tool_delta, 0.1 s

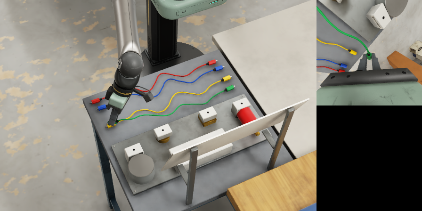R -155 1460 934, -29 90 -31, -25 -39 -89, 14. Camera 1566, 0 83 56, 100 0 0

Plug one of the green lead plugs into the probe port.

R501511490498512527487
